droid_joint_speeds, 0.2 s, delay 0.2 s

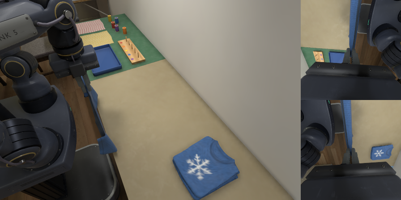R joints -9 -5 20 106 -16 89 -59, 299 -160 1200, 0 -1 -100, 100 1 0, 5. L joints -7 -5 23 106 -16 88 -59, 299 159 1200, 0 1 -100, -100 0 0, 5. Torso joints 566. Base. Camera 327 -580 1559, 27 60 -75, 91 -42 -2

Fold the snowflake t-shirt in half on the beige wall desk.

[0.05, 0.31, -0.06, -0.19, -0.12, -0.12, -0.05, 0.94, 0.04, 0.32, -0.05, -0.19, -0.13, -0.11, -0.02, 0.94, 0.000, 0.000, 0.000, 0.00]
